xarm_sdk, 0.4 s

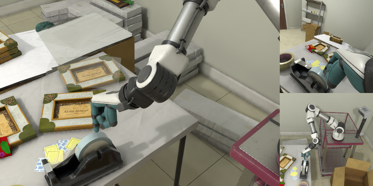R 571 -538 156, 32 -5 -95, 11 -99 9, 0, tips 21 44 81, 17 48 124, 6 43 74, -10 40 66. Camera 861 -33 762, -50 -58 -64, -76 65 1
arm.set_servo_cartesian([571.4, -537.8, 156.3, 174.7, -18.0, 8.1])
arm.set_gripper_position(0)
arm.move_thumb(21.4, 44.4, 80.7)
arm.move_index(17.2, 47.6, 124.5)
arm.move_middle(6.0, 43.4, 74.1)
arm.move_ring(-9.9, 40.1, 66.2)

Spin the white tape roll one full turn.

arm.set_servo_cartesian([537.1, -532.3, 117.0, 174.8, -18.0, 8.1])
arm.move_thumb(22.1, 45.1, 81.4)
arm.move_index(17.3, 46.5, 124.2)
arm.move_middle(5.9, 43.1, 74.5)
arm.move_ring(-9.9, 40.1, 66.1)
